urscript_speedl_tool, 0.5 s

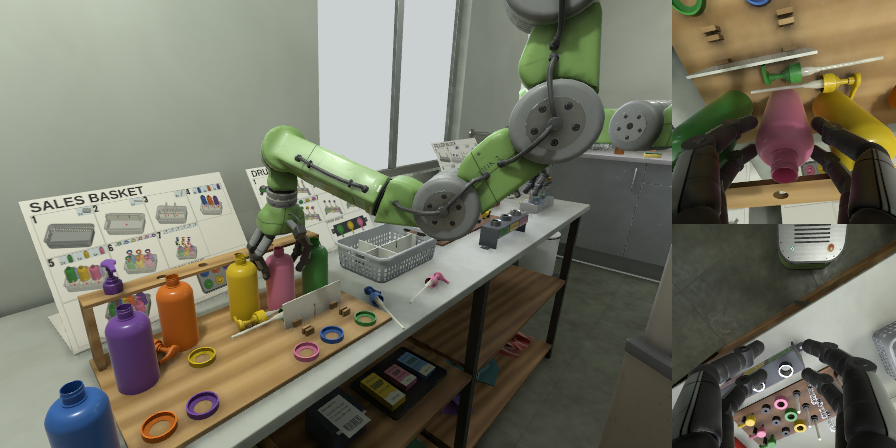R 536 237 1029, 0 100 0, -97 0 -23, 41, tips 18 -29 147, 18 28 147, -18 28 147, -18 -28 147. L -121 327 717, -10 98 16, -85 0 -52, 58, tips 19 37 146, 18 -37 146, -18 -37 147, -18 37 147. Base. Camera 1276, 0 31 95, 100 0 0

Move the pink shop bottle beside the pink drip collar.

speedl(in_tool([0.000, 0.000, 0.000, 0.00, 0.00, 0.00]), a=5) # right
rq_move(171) # right
set_thumb([0.000, 0.000, 0.000]) # right
set_index([0.000, 0.000, 0.000]) # right
set_middle([0.000, 0.000, 0.000]) # right
set_ring([0.000, 0.000, 0.000]) # right
speedl(in_tool([0.001, 0.001, 0.002, 0.00, 0.00, 0.00]), a=5) # left
rq_move(176) # left
set_thumb([0.000, -0.017, 0.000]) # left
set_index([0.000, 0.017, 0.001]) # left
set_middle([0.000, 0.017, 0.000]) # left
set_ring([0.000, -0.018, 0.001]) # left
set_base([0.000, 0.000, 0.000])
